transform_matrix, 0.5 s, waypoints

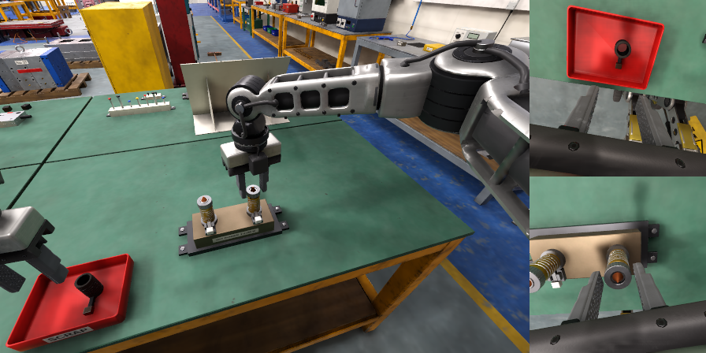R 490 -83 931, 0 0 -100, 20 -98 0, 39. L 354 269 956, 0 0 -100, -2 -100 0, 48. Base. Camera 122 -20 1287, 74 -18 -65, -24 -97 0
right matrix: 0.980 0.198 -0.001 0.490 0.198 -0.980 -0.001 -0.083 -0.001 0.001 -1.000 0.931; gripper: 0.039
left matrix: 1.000 -0.016 0.004 0.354 -0.016 -1.000 -0.002 0.269 0.004 0.002 -1.000 0.956; gripper: 0.048
base: 0.000 0.000 0.000

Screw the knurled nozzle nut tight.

right matrix: 0.813 0.582 0.000 0.490 0.582 -0.813 -0.002 -0.084 -0.002 0.002 -1.000 0.931
left matrix: 1.000 0.000 0.001 0.354 0.000 -1.000 -0.001 0.269 0.001 0.001 -1.000 0.957
base: -0.001 0.000 -0.001
